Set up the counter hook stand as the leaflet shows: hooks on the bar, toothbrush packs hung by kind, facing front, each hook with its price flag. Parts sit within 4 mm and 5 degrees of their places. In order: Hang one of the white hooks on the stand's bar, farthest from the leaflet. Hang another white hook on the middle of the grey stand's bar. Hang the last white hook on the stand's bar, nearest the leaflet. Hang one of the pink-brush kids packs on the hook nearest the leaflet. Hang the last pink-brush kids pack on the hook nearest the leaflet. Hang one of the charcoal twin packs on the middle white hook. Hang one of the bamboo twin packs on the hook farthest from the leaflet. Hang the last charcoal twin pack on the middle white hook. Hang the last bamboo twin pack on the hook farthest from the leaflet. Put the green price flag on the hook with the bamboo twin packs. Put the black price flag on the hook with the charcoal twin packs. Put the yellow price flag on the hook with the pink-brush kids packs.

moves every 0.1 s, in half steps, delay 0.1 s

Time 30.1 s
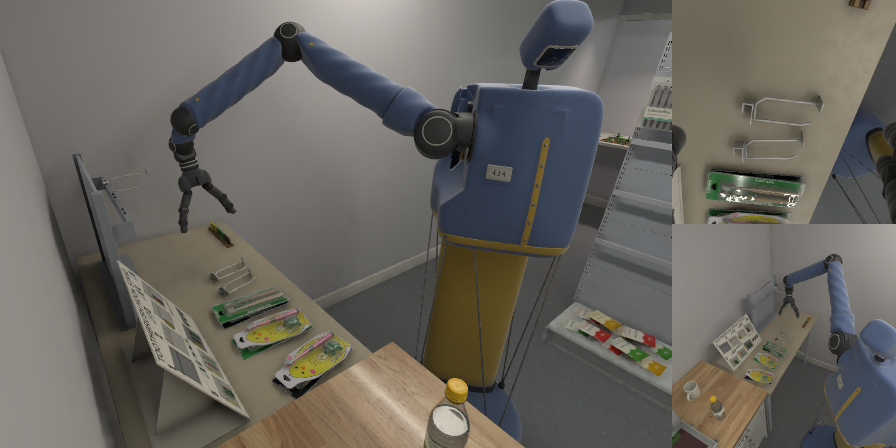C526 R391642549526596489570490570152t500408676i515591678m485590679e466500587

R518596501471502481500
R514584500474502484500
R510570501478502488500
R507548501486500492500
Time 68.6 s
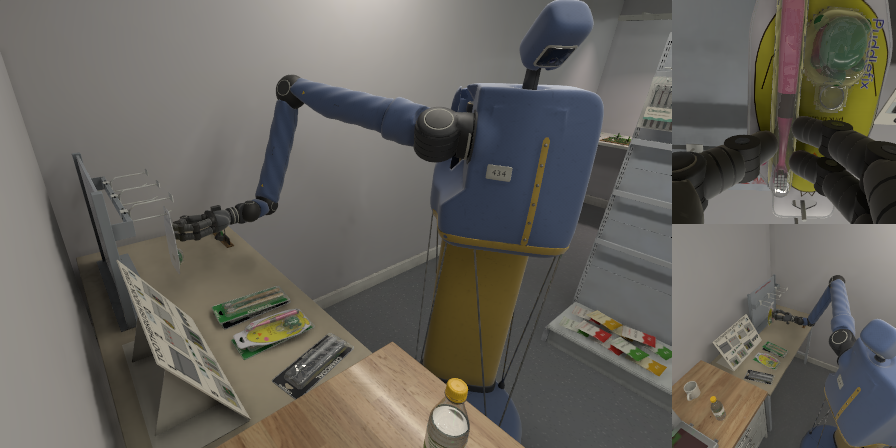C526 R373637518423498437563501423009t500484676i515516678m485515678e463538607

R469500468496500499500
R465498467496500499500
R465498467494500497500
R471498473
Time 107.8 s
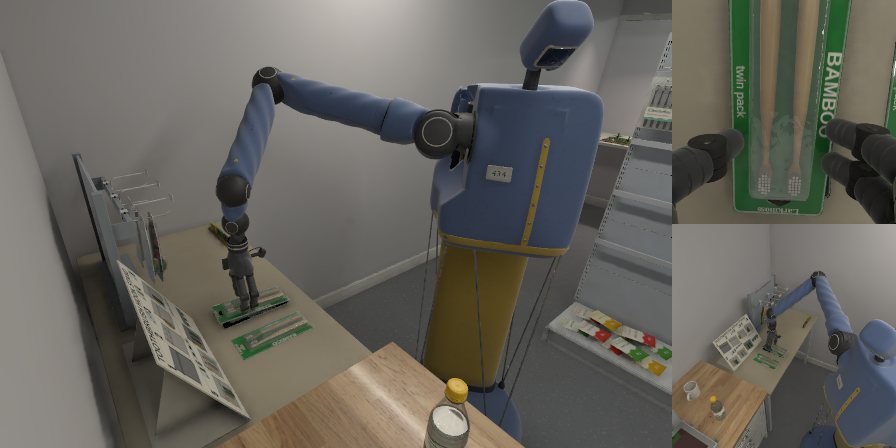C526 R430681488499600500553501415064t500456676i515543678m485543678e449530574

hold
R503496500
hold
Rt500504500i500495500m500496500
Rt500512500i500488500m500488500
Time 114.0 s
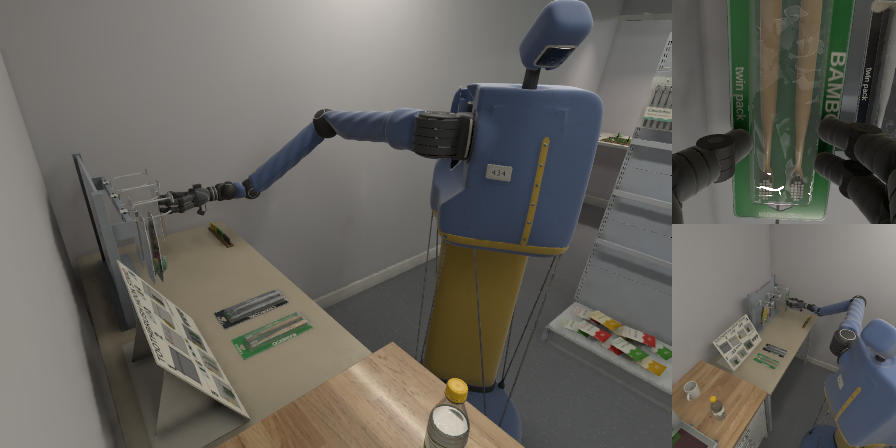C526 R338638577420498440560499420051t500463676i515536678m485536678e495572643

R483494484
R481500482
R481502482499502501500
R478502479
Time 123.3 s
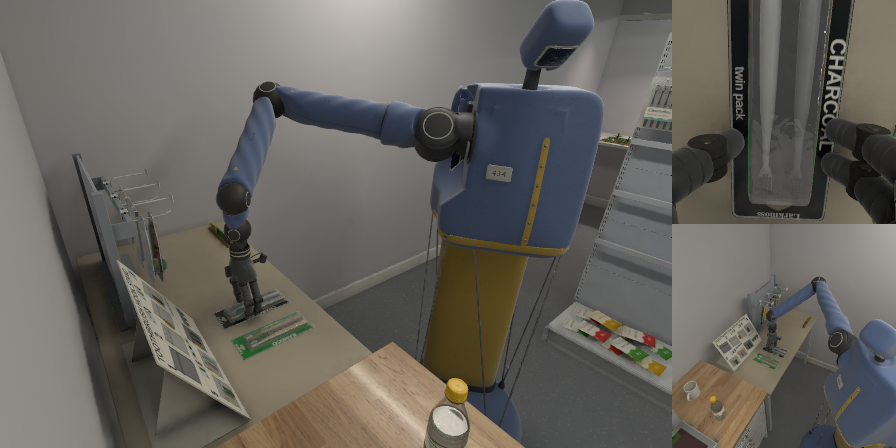C526 R432687488500600500560500420064t500456676i515543678m485543678e449542577

Rt500501500i500499500m500499500
Rt500505499i500496499m500496499
Rt500513497i500491498m500491498
Rt500521495i500485497m500485497
Rt500519495
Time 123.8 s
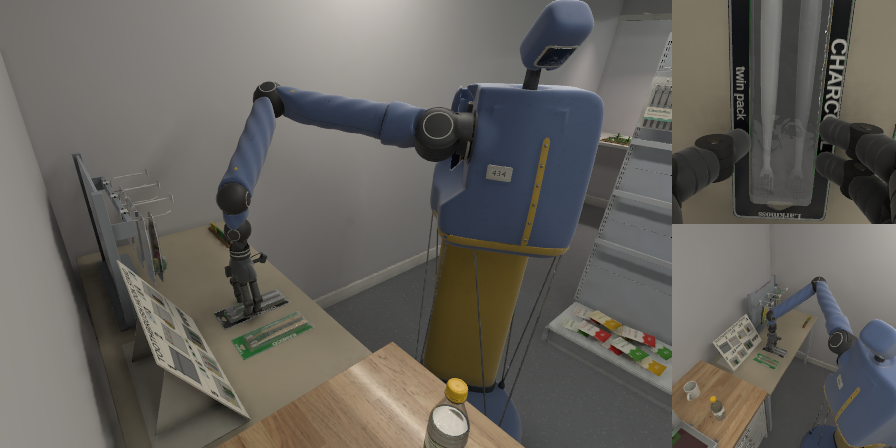C526 R432686488500600500560500420054t500462676i515537678m485538678e449542577

Rt500520494i500484496m500484496
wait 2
R503468503
R502436504499500501500
R499414516497500506500
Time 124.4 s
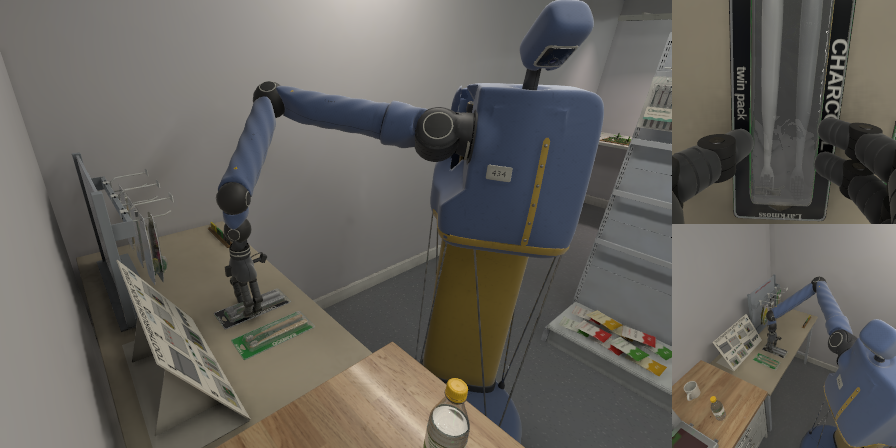C526 R432685488500600500560500420051t500464676i515537678m485537678e449541578

R498410528493500510500e533440553
R490412546486500517500
R483422561481500523500
R478434573478500526500
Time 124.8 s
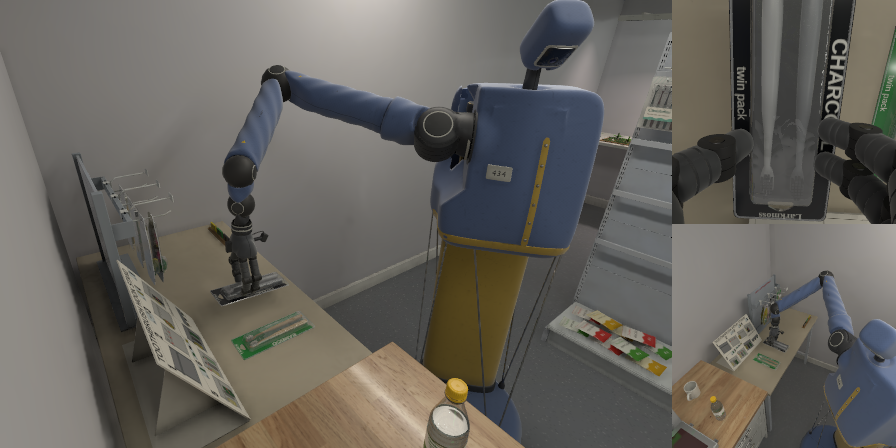C526 R430667493492600495560501420051t500464676i515537678m485537678e456527590

R474440574475498529500
R470446573475498532500e593442599
R467450570475500532500e592462598
R464454568474500530500e590478594
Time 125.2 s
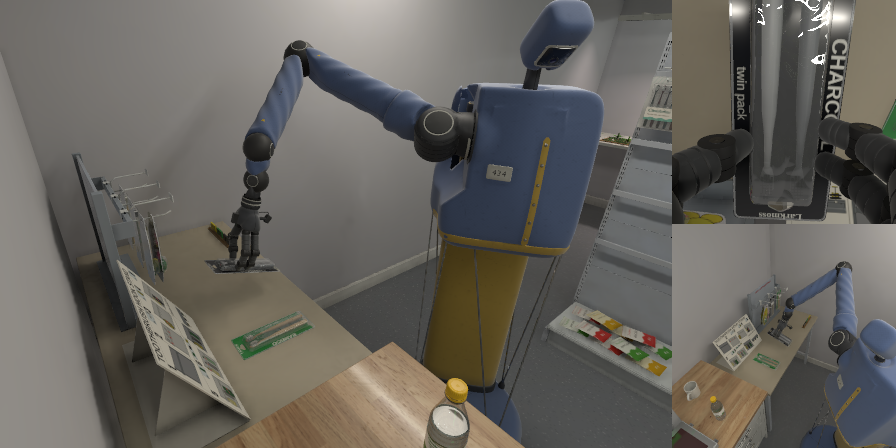C526 R424655507472594480560501420051t500464676i515537678m485537678e474509609

R460458566474500530500e586496589
R455464565475500532500e582520591
R451468561475500532500e572536581
R447474557475498532500e565552577
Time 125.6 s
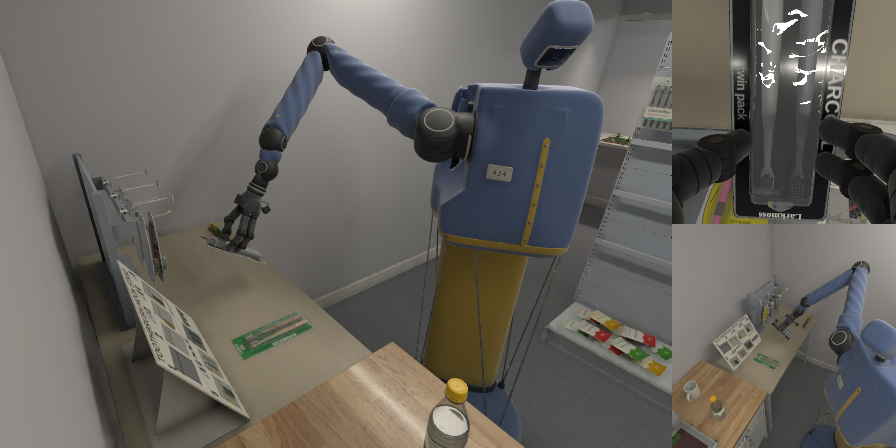C526 R416647519455583466560500420051t500464676i515537678m485537678e493507628

R444478554477498533500
R442482550476500535500
R438486549474500533500
R433492544475500532500
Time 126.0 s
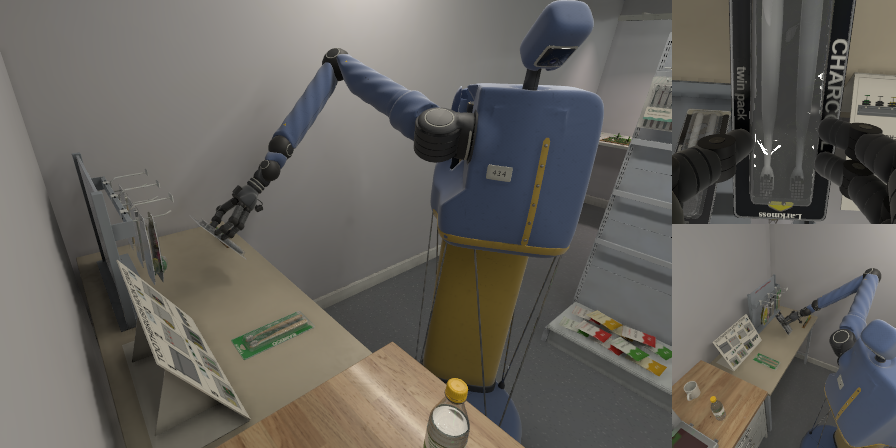C526 R403641532437561452560500420051t500464676i515537678m485537678e506518643

R429496543477500533500e514614538
R428502539476500535500
R426504535477500533500
R422508531477500533500e475622501
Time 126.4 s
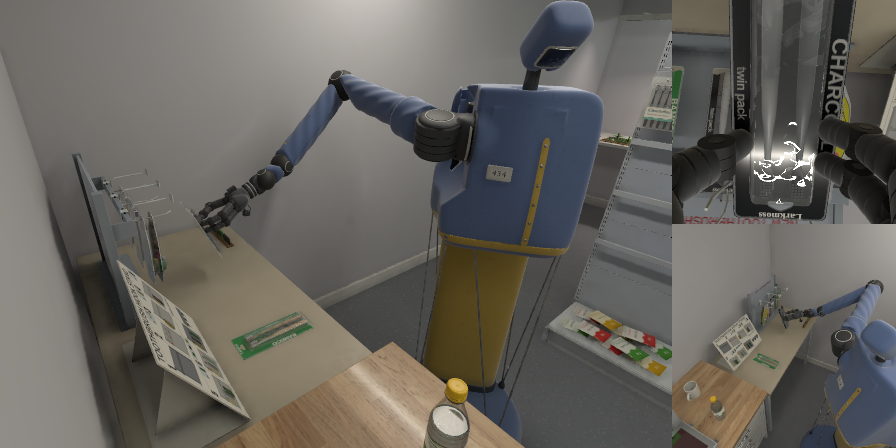C526 R388639541426536443561499421051t500464676i515537678m485537678e511539652

R420512526477500530500e451606479
R427514522480502527500
R438514516482502525500
R454504511486502520500
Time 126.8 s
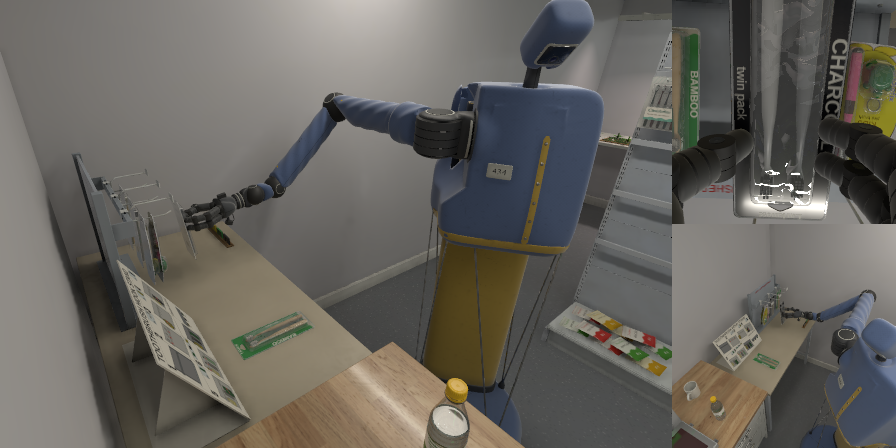C526 R371642547422511439561499421051t500464676i515537678m485537678e504560650

R471504508492502512500e488574486
R486500500497502506500e494546492
Re498528496
hold
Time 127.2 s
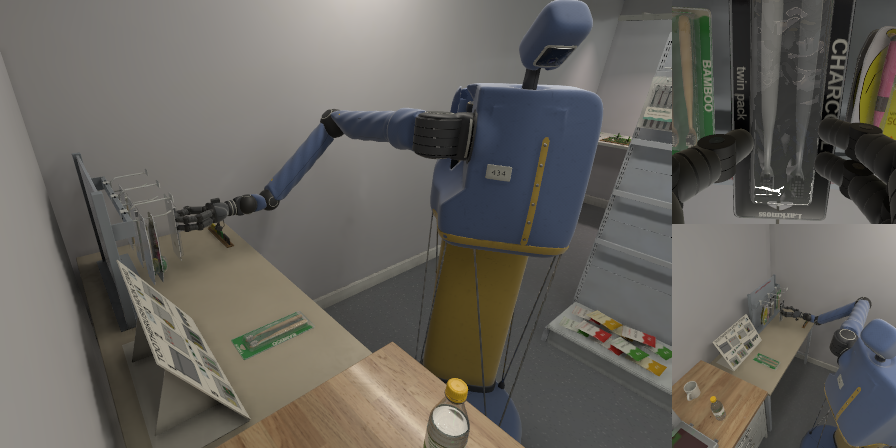C526 R364643549421499439561499421051t500464676i515536678m485537678e503573648

R501498499500500500500
hold
hold
hold
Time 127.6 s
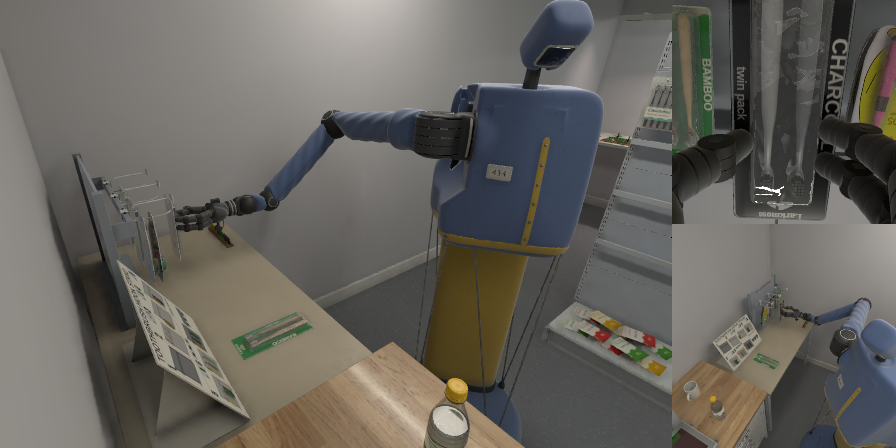C526 R364643549421498439561500421051t500464676i515536678m485537678e503574648

hold
hold
R501496496
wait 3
R498492496
R494484492
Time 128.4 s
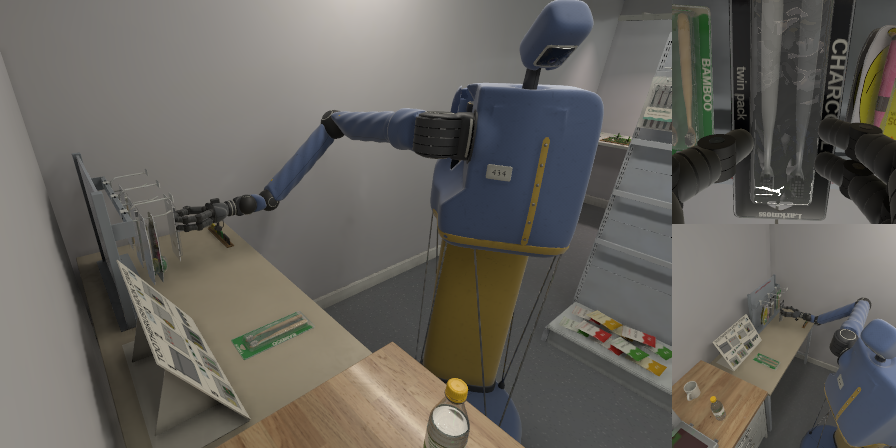C526 R364643549421498439561500421051t500464676i515536678m485537678e503574648

R491478489
R488476489
R487476488499502499500
R487480488
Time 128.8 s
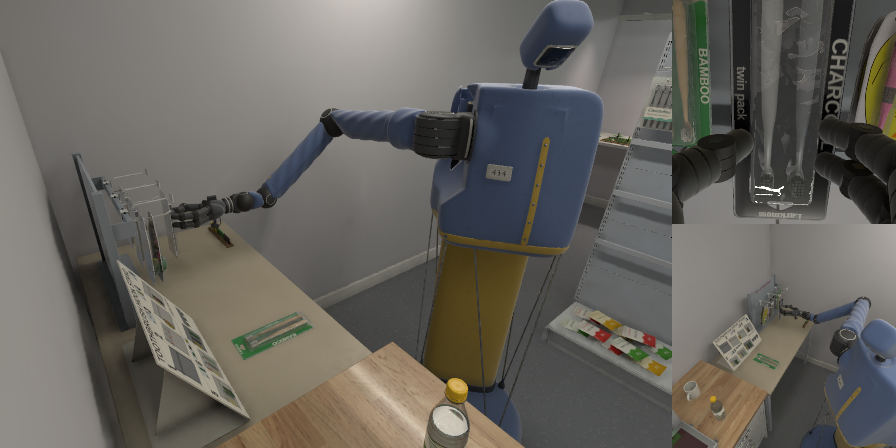C526 R361639547421498439561500421051t500464676i515536678m485537678e502572648

R487488485
R484494485
R481500482
R481502482500500503500
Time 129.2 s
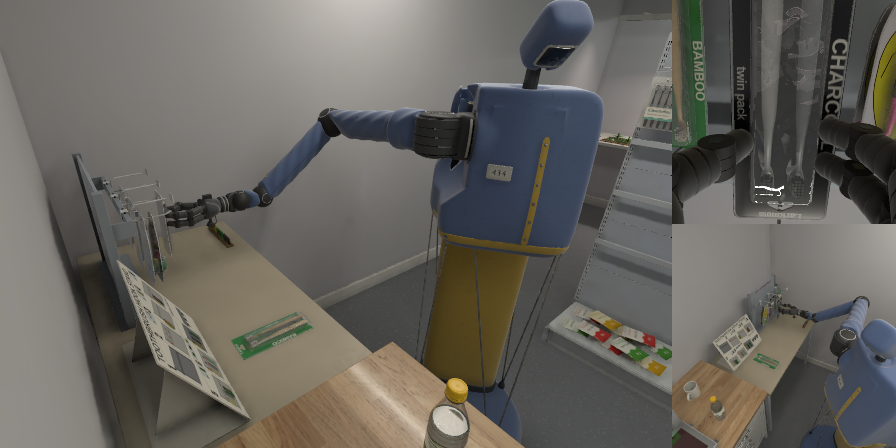C526 R358637545420498440560499420051t500464676i515536678m485537678e500572646

R478504479
R474502475499500501500
R469500471499500501500
R469500471499502501500
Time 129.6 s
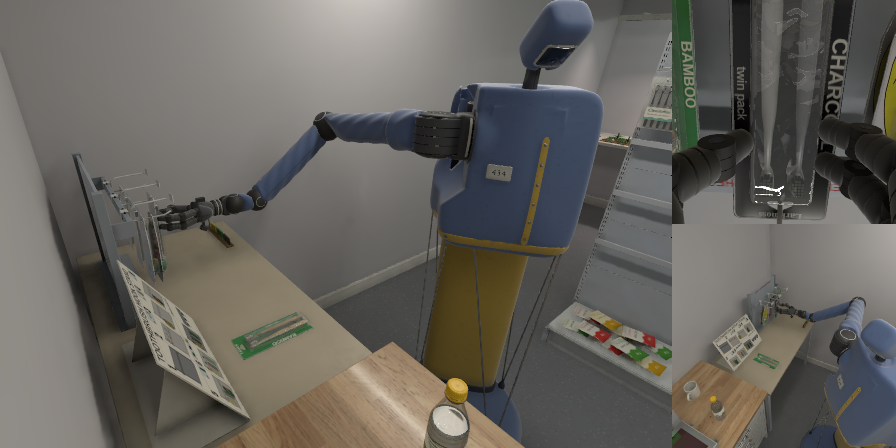C526 R352638540421497439561499420051t500464676i515537678m485537678e495575643

R472500474499502501500
R478500479499500501500
R487500488
R494500492
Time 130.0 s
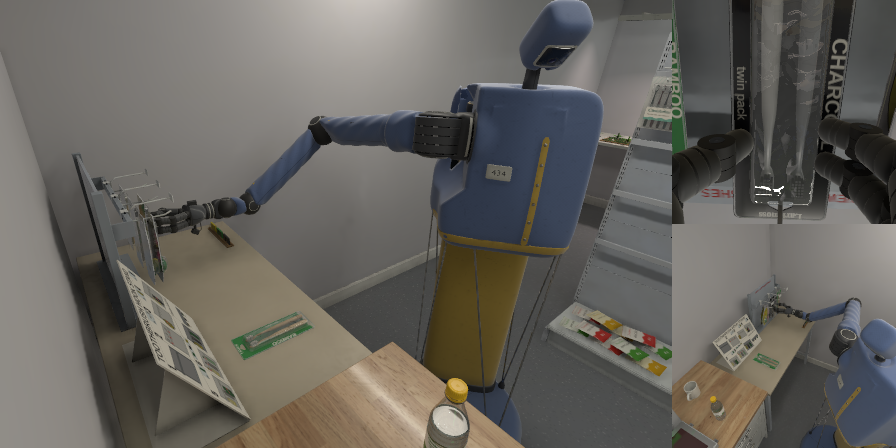C526 R347639536420495440560499420051t500464676i515536678m485537678e490579638

R500502497
hold
hold
Rt500515497i500488498m500487498
Rt500505499i500496499m500496499
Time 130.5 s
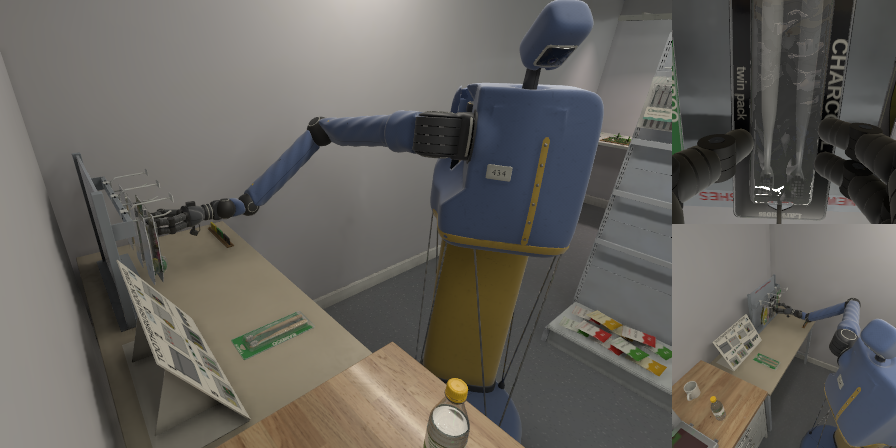C526 R346639535420495440560499420051t500464676i515537678m485537678e489579637

Rt500499500i500501500m500501500
Rt500498500i500502500m500502500
Rt500497500i500503500m500503500
Rt500496500i500504500m500504500
Rt500495500i500505500m500505500
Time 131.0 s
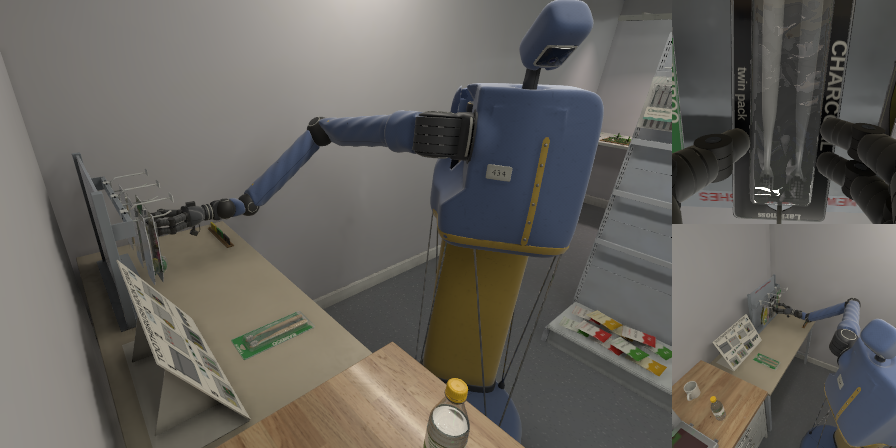C526 R346640535420495440560499420057t500460677i515539678m485539678e489579637

Ri500503500m500503500
hold
hold
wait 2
R519498512
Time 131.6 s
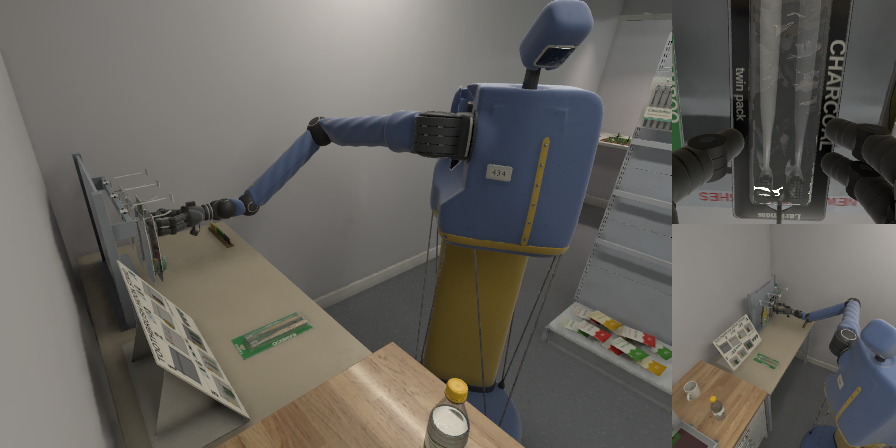C526 R346640535420495440560499420064t500456677i515543678m485543678e489579637

R538498524
R556496539503500497500
R571494542505500494500
R580496537510500490500
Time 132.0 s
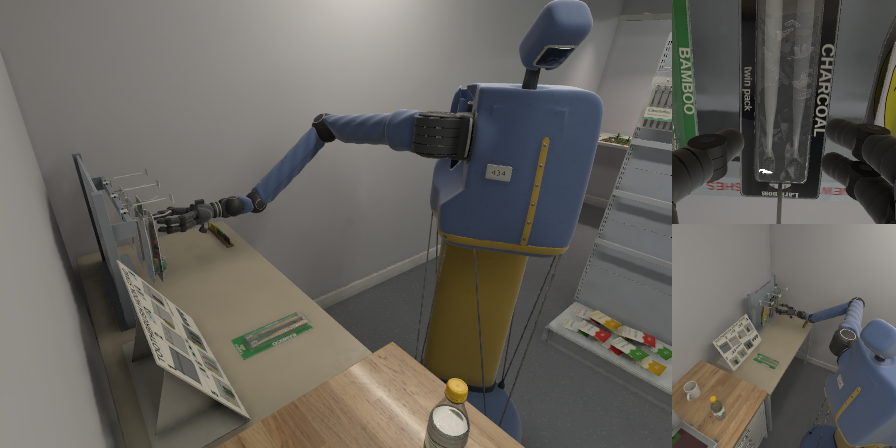C526 R354640542420497440560499420064t500456677i515543678m485543678e494577642

R583498523514498483500
R579502506518498475500
R576506492520498473500
R574510482523500470500
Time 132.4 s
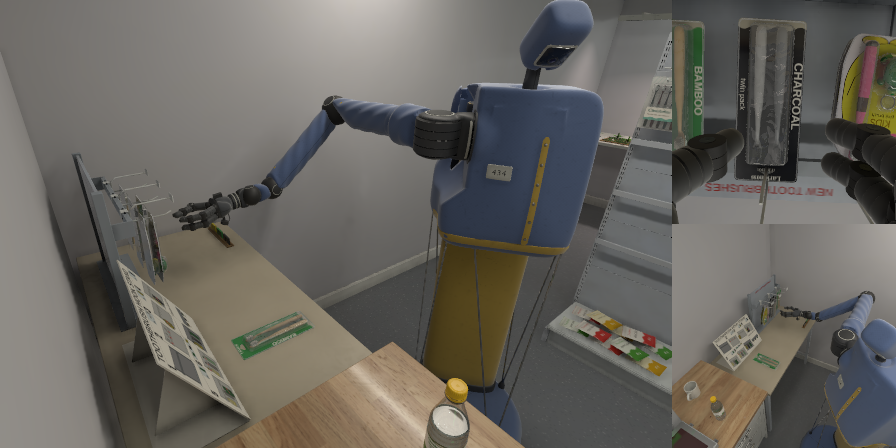C526 R371640546421515441560499420064t500456677i515543678m485543678e504560650

R577512476525500468500
R578512472525498468500
R578512469525498468500
R578512464523498467500e482410464
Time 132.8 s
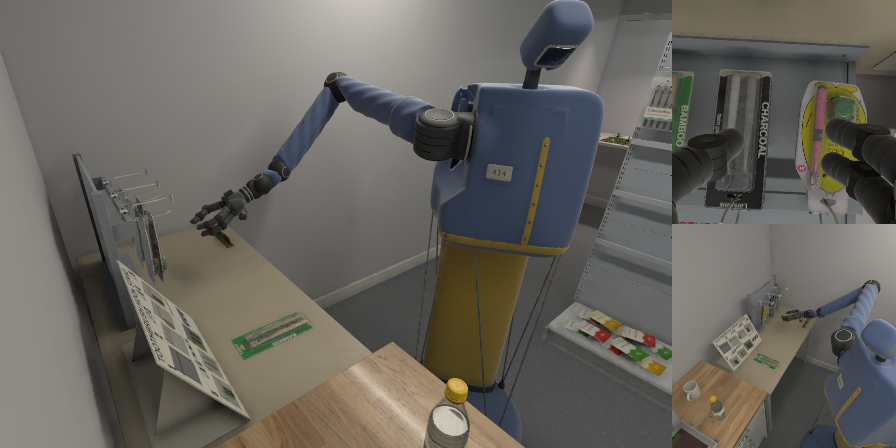C526 R387644542427541445560500420064t500456677i515543678m485543678e506537649

R578514458523500467500e476418461
R576516451523500467500e463424449
R576518445526498467500e452430441
R576522440526498467500
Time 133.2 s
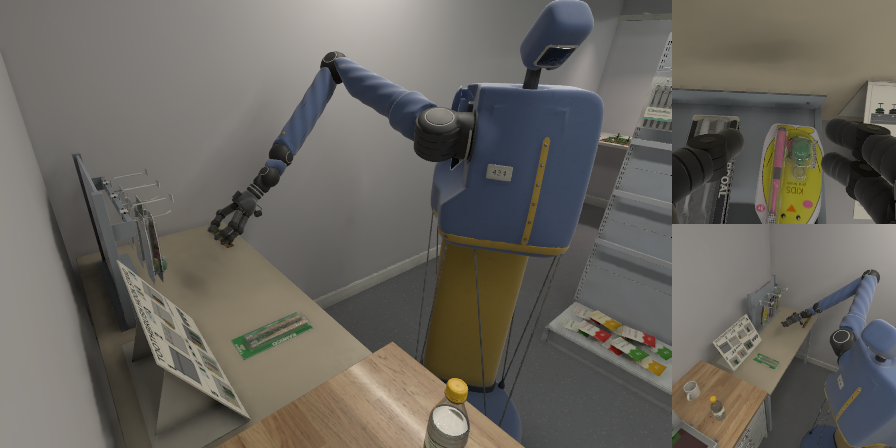C526 R404648534439565454559499420064t500456677i515543678m485543678e503519642

R576522434524500465500
R576524426523500467500
R574524419525500468500
R571526413523500470500
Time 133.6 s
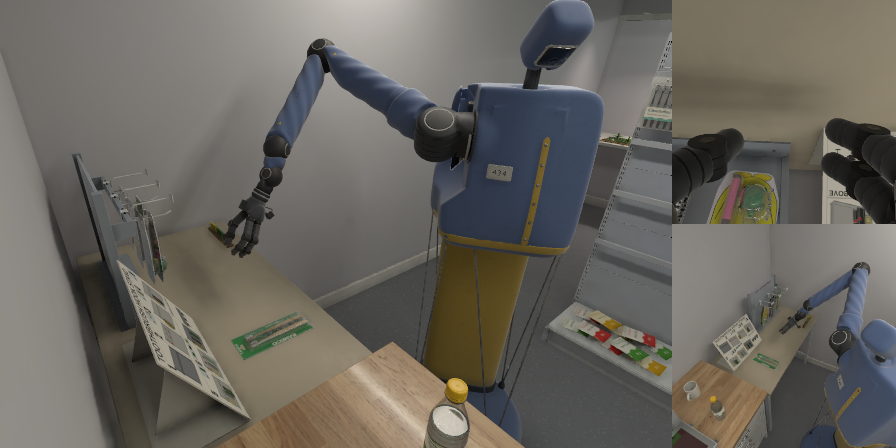C526 R420654521456583467560500420064t500456677i515543678m485543678e491508627

R568528407522500471500e404530407
R562528405520500473500e405550408
R559528402519500474500e405566405
R556528399518502475500
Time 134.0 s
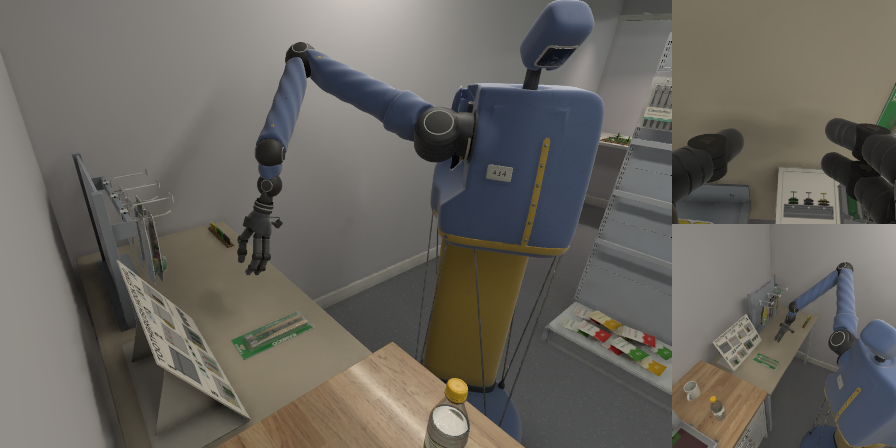C526 R434660503474594480560500420064t500456677i515543678m485543678e473512609

R554528397515502478500
R548528397515500481500
R545528397515500481500
R541526401512500484500
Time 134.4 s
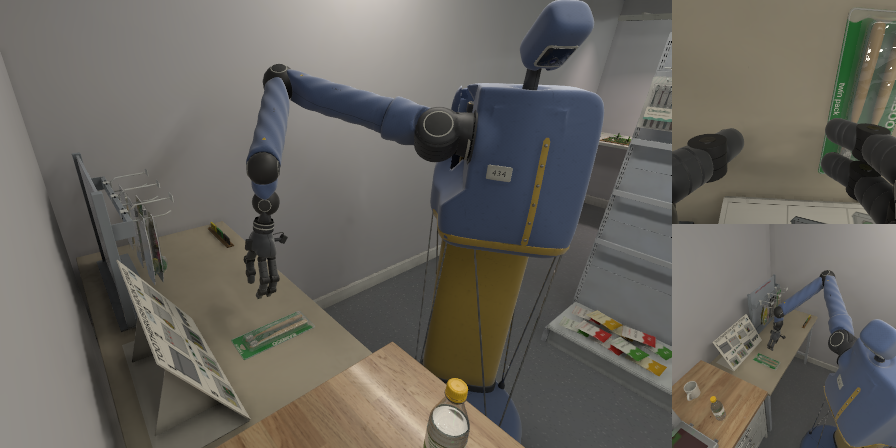C526 R445667482488599491560500420064t500456677i515543678m485543678e456529589

R538524407511500486500
R532520420508500488500
R525516433507502493500
R520510453505502494500
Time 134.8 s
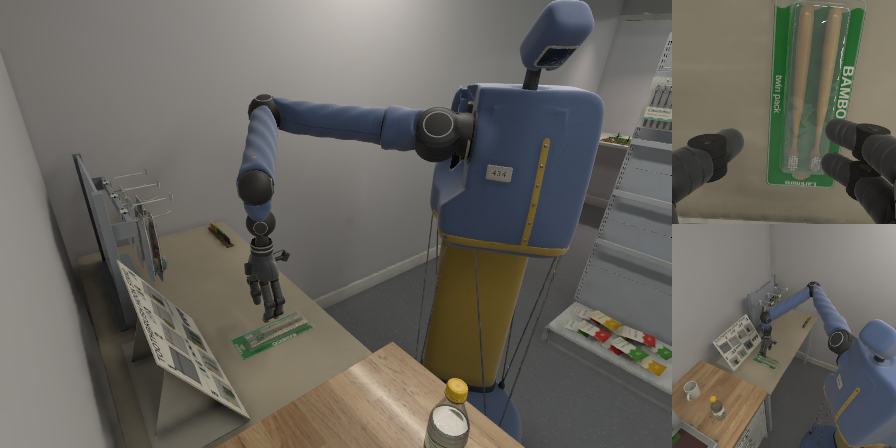C526 R451671466497600497560499420064t500456677i515543678m485543678e445551570

R515504467
R507500484
R504498496
hold
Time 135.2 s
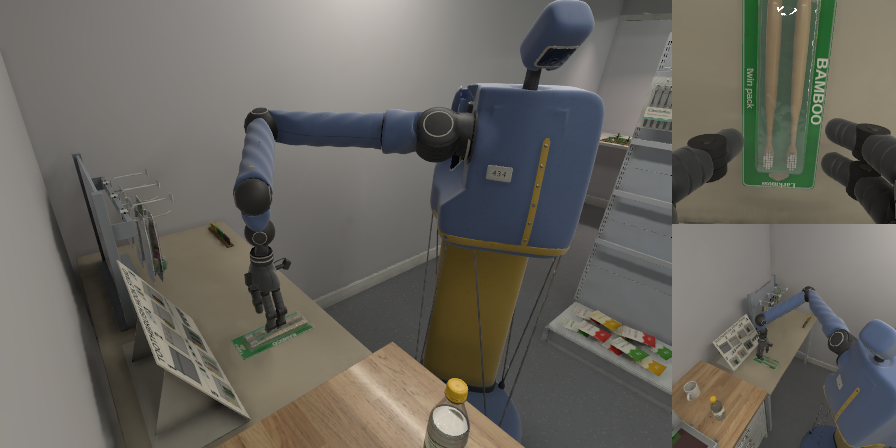C526 R454674458500600500559500419064t500456677i515543678m485543678e443561562

hold
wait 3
R503496503
hold
hold
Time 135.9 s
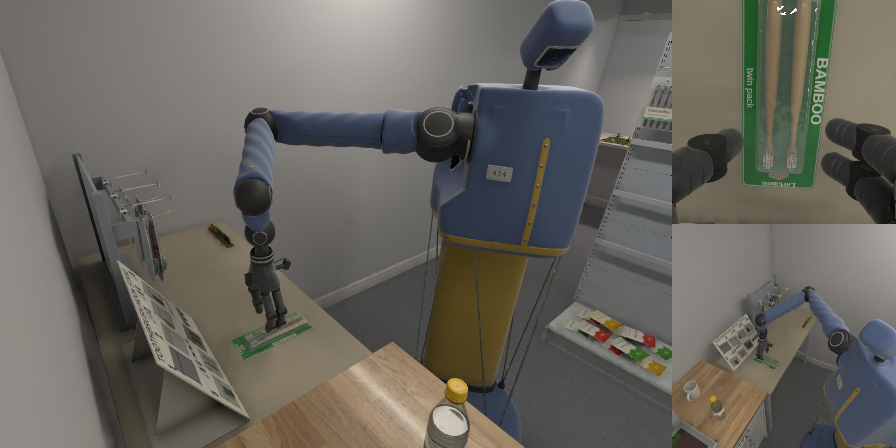C526 R454674458500600500559500419064t500456677i515543678m485543678e443561562

hold
R501512501
R500528500
R499538499
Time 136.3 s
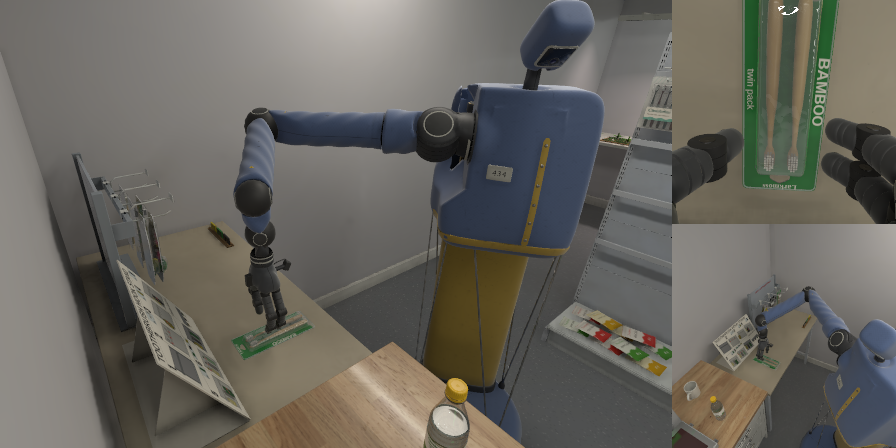C526 R453675459500600500559500419064t500456677i515543678m485543678e443561562

R499538499501500501500
R501534501
R503528500500500500500
R501520501
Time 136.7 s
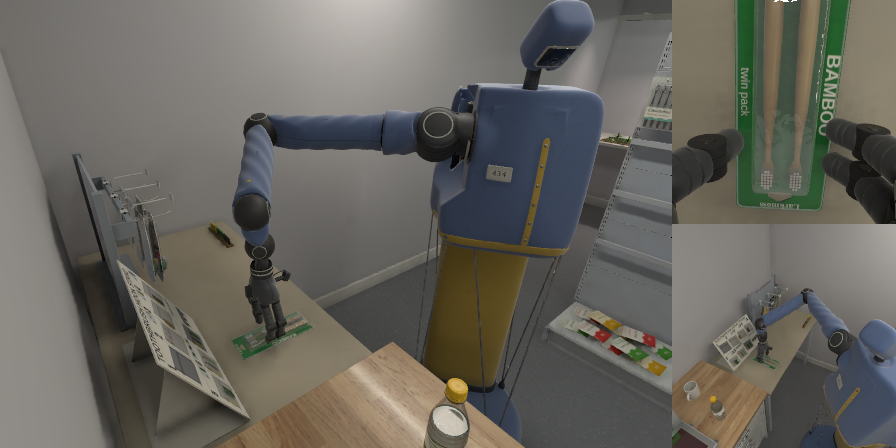C526 R453684458500600501559501419064t500456677i515543678m485543678e442565559

R503512503
R503504503
hold
R503498500
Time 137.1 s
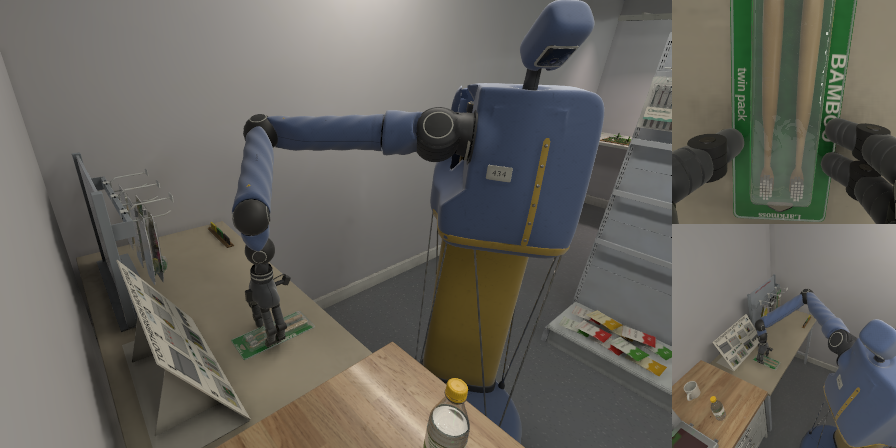C526 R453686458500600501559501419064t500456677i515543678m485543678e442566559

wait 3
Rt500508500i500492500m500492500
Rt500512500i500488500m500488500
Rt500503500i500498500m500498500
Rt500505498i500497499m500497499
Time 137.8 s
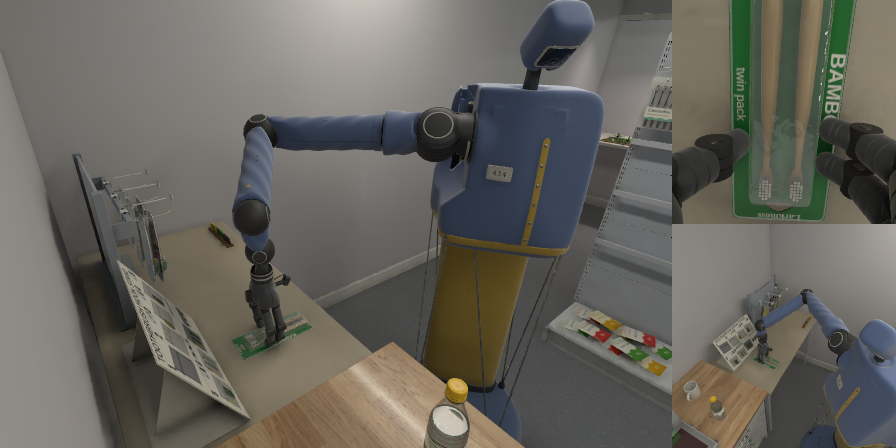C526 R453687458500600500559500419053t500461677i515537678m485537678e442566559

Rt500513497i500491498m500491498
Rt500520495i500485497m500485497
Ri500485497
Rt500520495i500484497m500484497
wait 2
R501466501
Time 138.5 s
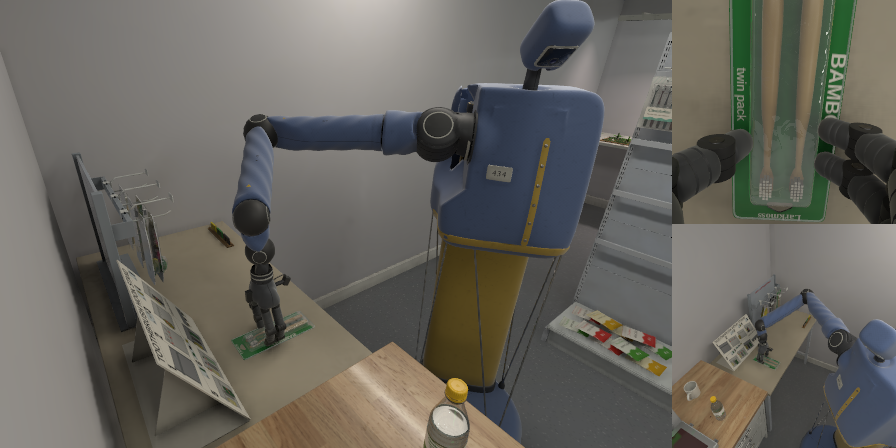C526 R453687458500600500559500419051t500463676i515536678m485537678e442566559

R500434506
R493414519497500503500
R485416536495500509500
R475428559490500513500
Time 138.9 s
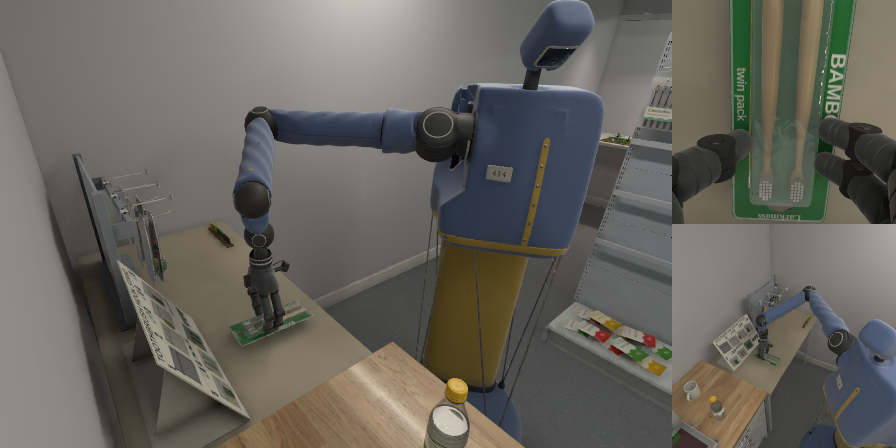C526 R452674461498600499559500419051t500463676i515537678m485537678e443560563

R465442575489500514500e535394591
R459454588488500516500e548388600
R456460590486500517500e558390602
R453462593485500519500
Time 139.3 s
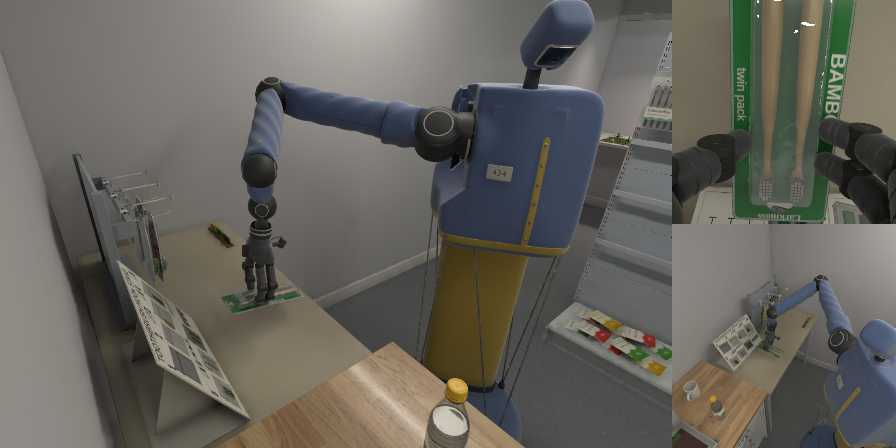C526 R443663476487599491559501419051t500463676i515537678m485537678e450539581

R450460596484500520500
R448460599482498522500
R446460598481498523500
R443462598481500523500e593444599
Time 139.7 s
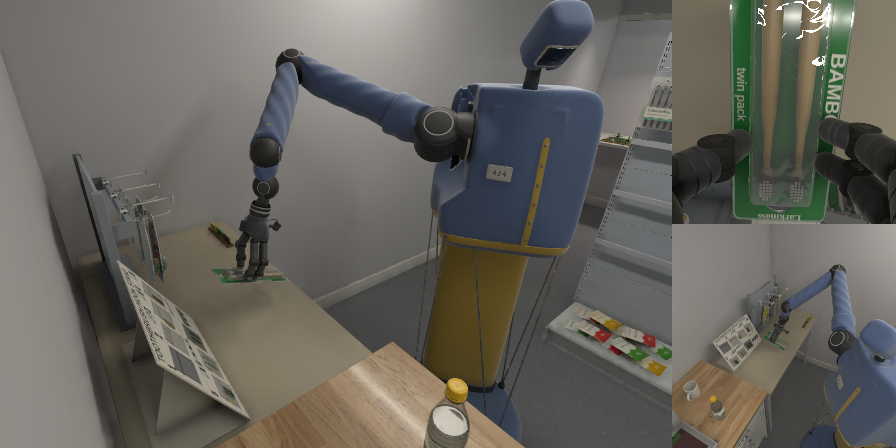C526 R432655495472594480559500419051t500463676i515537678m485537678e466517601

R443466598481500523500e593464599
R439468597481498523500e590480594
R436468597482498525500e586492587
R435470595482500525500e582508582
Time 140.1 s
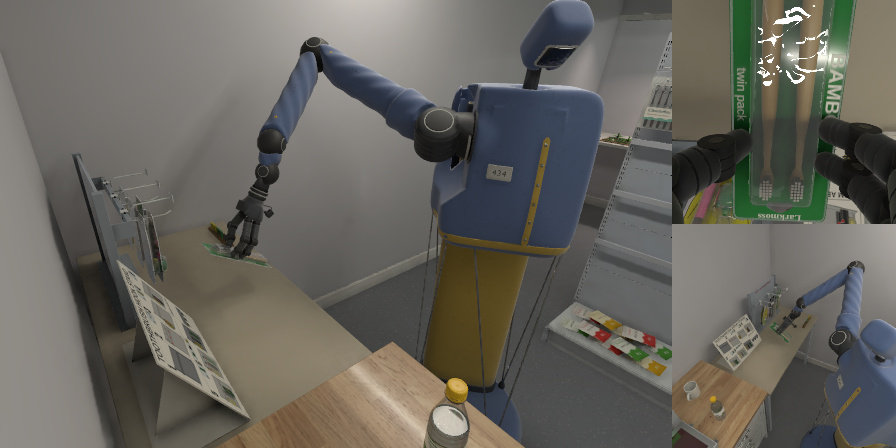C526 R419648515458585468560500420051t500463676i515537678m485537678e485507621

R435472592482500525500e576524577
R432476590481500526500
R428478588480500527500
R425480586480498527500
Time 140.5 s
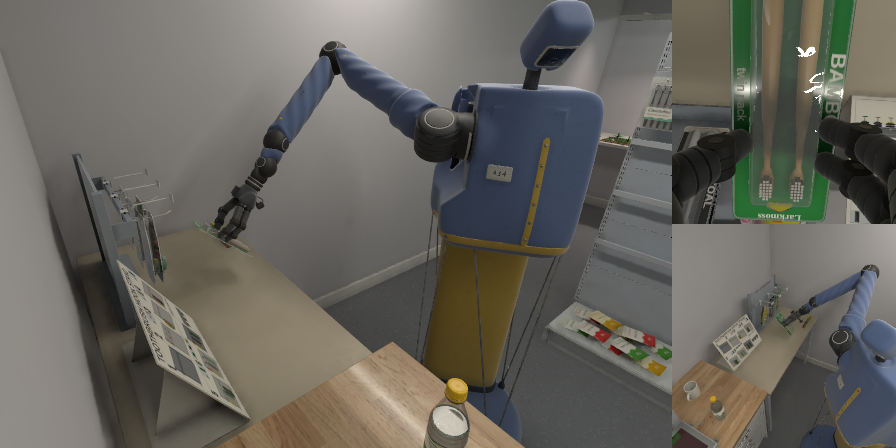C526 R404643534444571458560499420051t500463676i515537678m485537678e502510637

R422482583480498527500
R419486580480500527500e530584547
R416490577480500527500e521596542
R413492575481500529500e508608532
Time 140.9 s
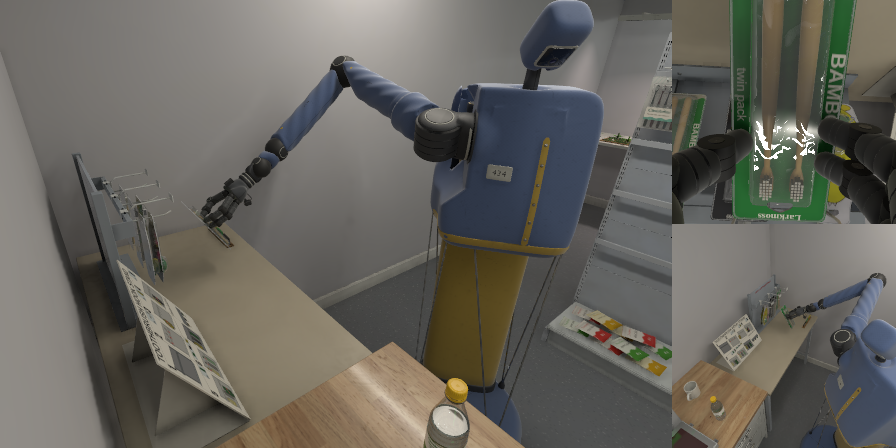C526 R387639552433552448561499420051t500463676i515537678m485537678e512522649

R411496568481500529500
R410502564480502527500
R407506558478502529500e472616498
R411506551481502529500
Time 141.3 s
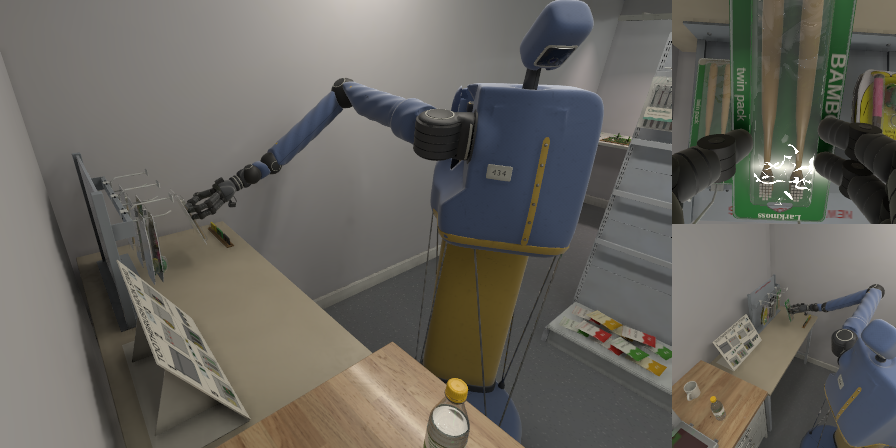C526 R368639567425530442561499421051t500463676i515537678m485537678e514543654

R416508539484500526500
R420510535484500523500
R425512531485502522500
R434512523488502519500
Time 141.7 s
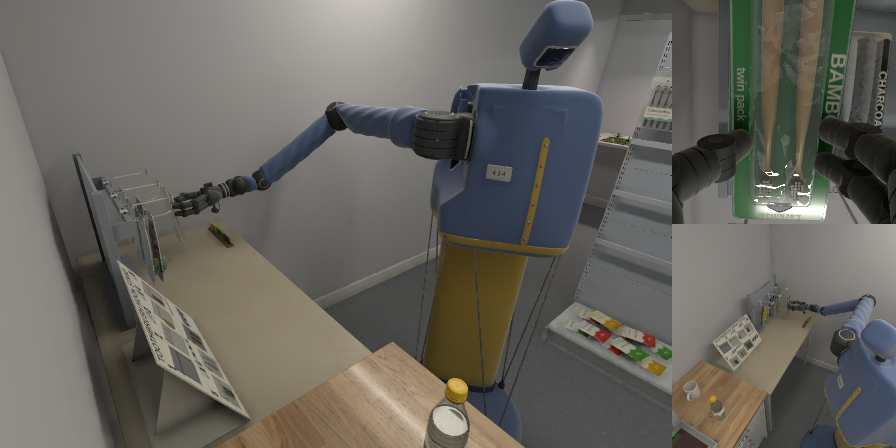C526 R350641576422509438562500421051t500463676i515537678m485537678e507566652

R454508514490502513500
R473502505493502507500
R490498502
R499496499500502503500
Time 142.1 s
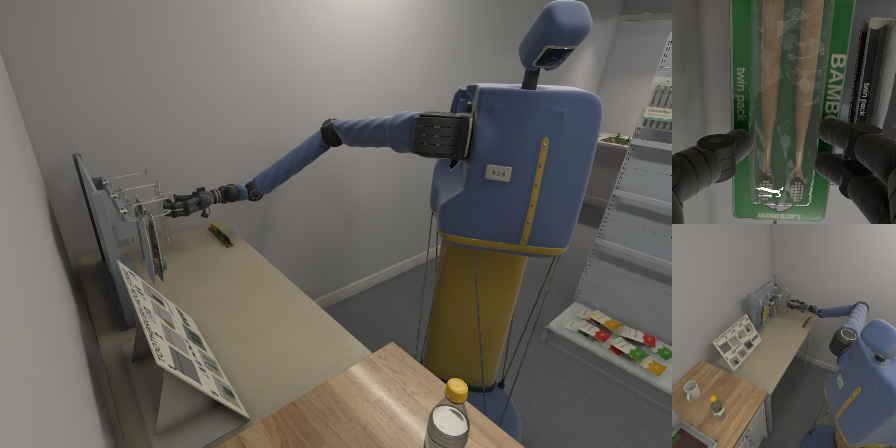C526 R341643579421499438562500421051t500463676i515537678m485537678e503582647

hold
R500498497500502500500
hold
hold
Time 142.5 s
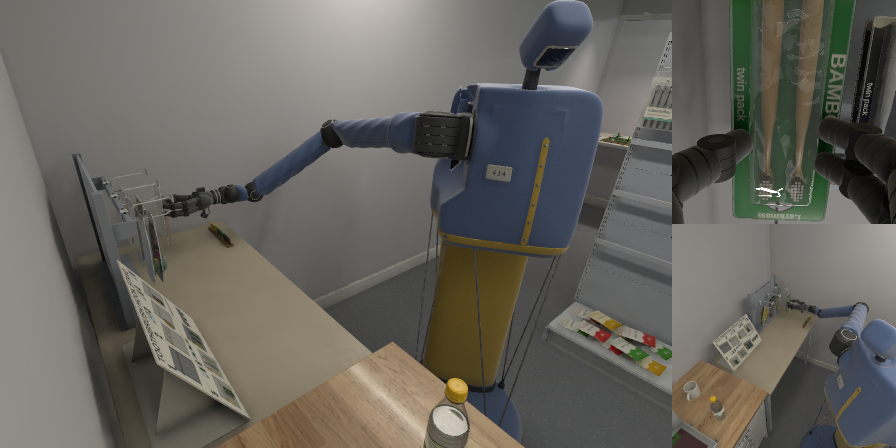C526 R341643579421498439561500421051t500463676i515537678m485537678e502583646

hold
hold
R503496497
R501496496
R501496496
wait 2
R498490496
R496482493
